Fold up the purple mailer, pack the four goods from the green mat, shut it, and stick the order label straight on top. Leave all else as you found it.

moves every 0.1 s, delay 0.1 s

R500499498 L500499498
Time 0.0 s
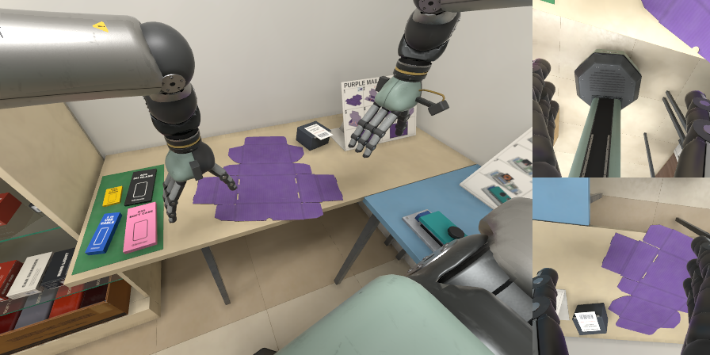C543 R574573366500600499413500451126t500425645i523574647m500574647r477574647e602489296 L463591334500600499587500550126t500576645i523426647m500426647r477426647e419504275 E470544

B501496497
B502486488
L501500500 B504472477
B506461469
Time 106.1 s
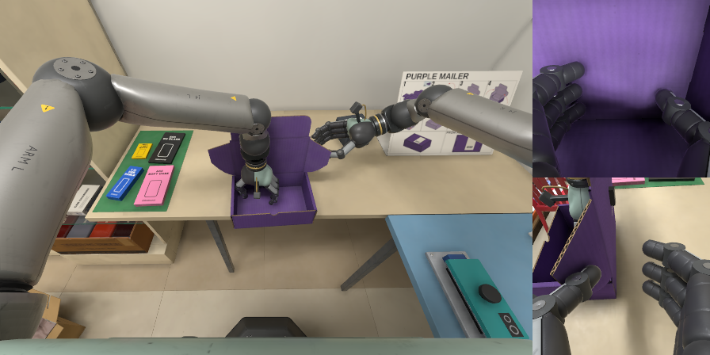C550 R540607369410544494493500600040t500472644i523529647m500529647r477529647e623554297 L493642354501600498400501504073t500544644i523457646m500453646r477456646e434538325 E500550

R472500484t500500501
R471500488t500503500i500497500m500497500r500497500
R474500493t500511498i500493499m500494499r500494499
R482500498t500520493i500488497m500489497r500489497e496500505
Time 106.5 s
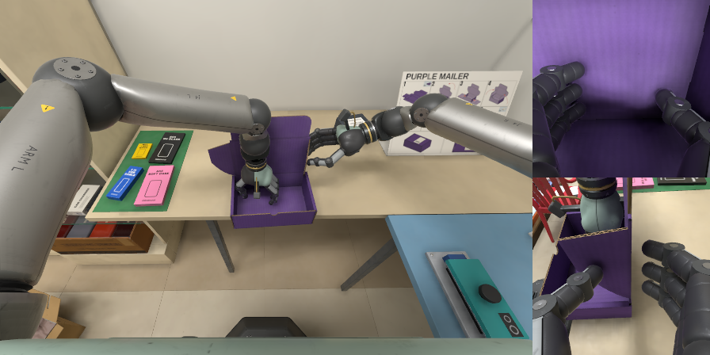C550 R530607364410544493492500600037t500473644i523528647m500527647r477527647e624557296 L493642355501600498400501504073t500544644i523457646m500453646r477456646e434538325 E500550

R489500500t500522492i500487497m500488497r500487497
R494499502t500513495i500492498m500493498r500492498
R495499503t500511497i500490498m500491499r500491499
R494499503t500509498i500490498m500491498r500491498
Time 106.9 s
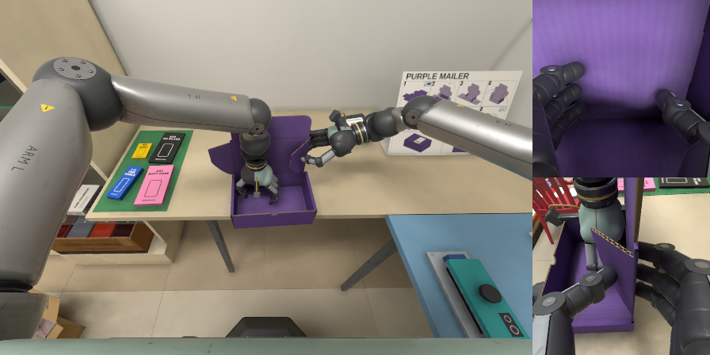C550 R527607364410544493493500600011t500489640i523518645m500518644r477518644e623556297 L493642354501600498400501504073t500544644i523457646m500453646r477456646e434538325 E500550

R494499502t500509497i500491498m500491498r500491498
R495500502t500510496i500491498m500492498r500492498
R495500501t500510496i500492498m500492498r500492498
Rt500511496i500492498r500492498
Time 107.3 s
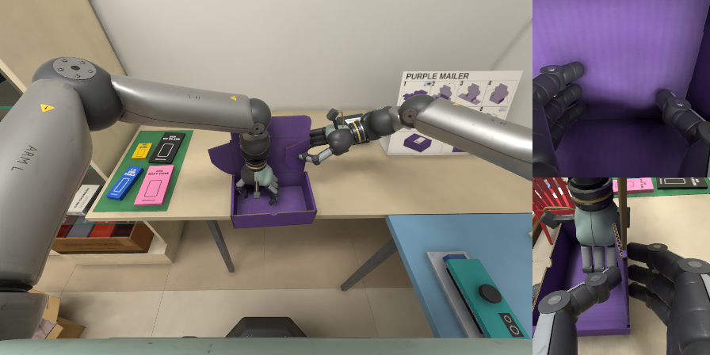C550 R525607366410544494493500600002t500492640i523512644m500512643r477512644e622557298 L493642354501600498400501504073t500544644i523457646m500453646r477456646e434538325 E500550

Rt500513495i500492498m500493499
Rm500492498
Rt500514494i500491497r500491497
Ri500490497m500491497
Rm500490497r500490497
hold
R495500499
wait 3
Rm500491497
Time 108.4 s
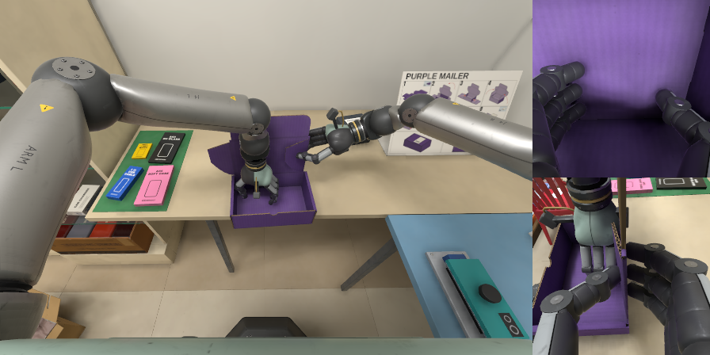C550 R525606366410544494493500600001t500492641i523511645m500511645r477511645e621557298 L493642354501600498400501504073t500544644i523457646m500454646r477456646e433538325 E500550

R496500498t500506498i500496499m500496499r500496499
R498500497t500499500i500501500m500500499r500501500
R499500497m500501500
R500500497
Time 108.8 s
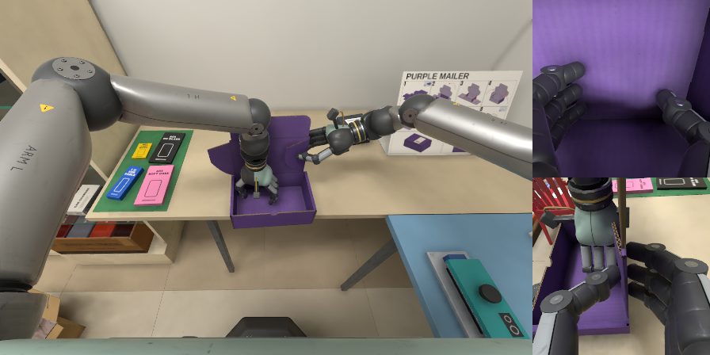C550 R526606366410544494493500600004t500491642i523513646m500513645r477513645e622557298 L493642354501600498400501504073t500544644i523457646m500454646r477456646e434538325 E500550

R502500496t500499500i500500499m500500499r500500499
R503500496m500499499r500499499
R508500497t500497500i500501499m500501499r500501499
R514500497t500489501i500506500m500506500r500506500
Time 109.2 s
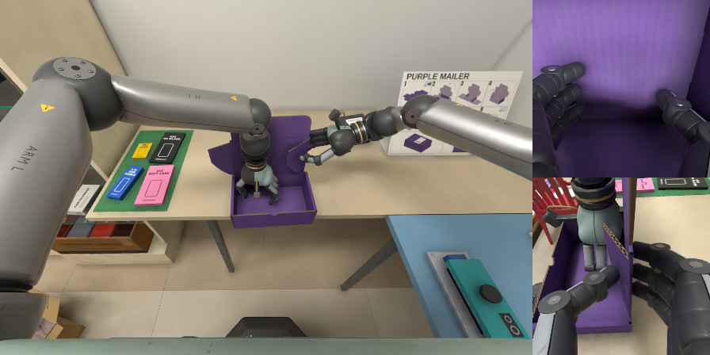C550 R528606365410544494493500600010t500489642i523517646m500517646r477516646e623556297 L493642354501600498400501504073t500544644i523457646m500454646r477456646e434538325 E500550

R519501497t500482502i500511500m500511500r500511500
R522501497t500484502i500506500m500507500r500507500
R529500500t500493501
R538500504t500496501i500502501m500502501r500502501
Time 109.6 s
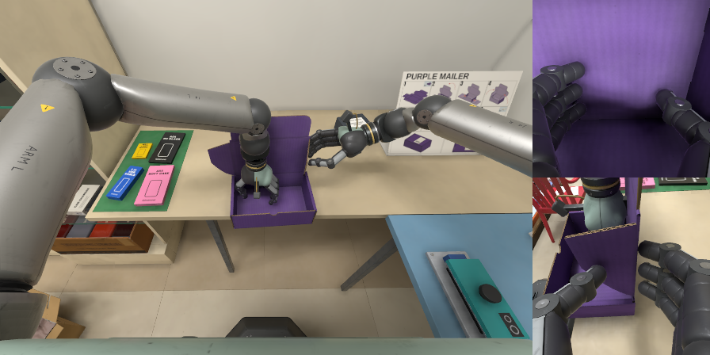C550 R538606364410544494493500600034t500474644i523525646m500525646r477525646e626555293 L493642355501600498400501504073t500544644i523457646m500454646r477456646e434538325 E500550

R538501499507501497500t500495501i500505501m500505501r500505501
R532504489518503494500t500492501i500508501m500508501r500508501
R524506477529504490500t500490500i500510500m500510500r500510500e533495448
R516508468537505487500t500488500i500511500m500511500r500511500e534496434
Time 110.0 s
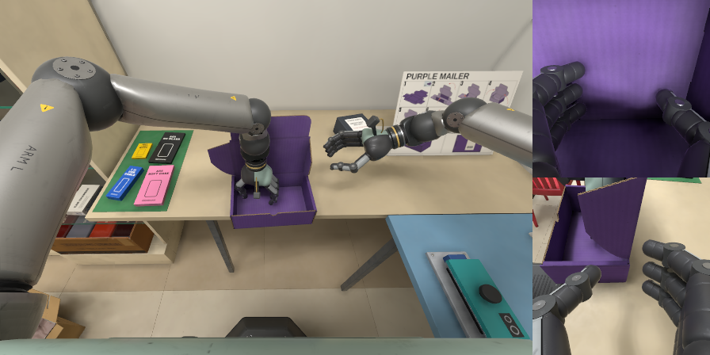C550 R552609360414551509495476597047t500468645i523532647m500532647r477532647e636553279 L493642354501600498400501504073t500544644i523458646m500454646r477456646e434538324 E500550

R507507468538501487500t500488500i500511500m500511500r500511500 L497501495500497501500t500500501
R502509471535495486500 L498488492501492500500t500499501i500501501r500501501
R495508478528486483500 L498470491502492498500t500495500i500505500m500505500r500505500e489483496
R490507482522477480500 L496456490501495497500t500492500i500508500m500508500r500508500e481472492
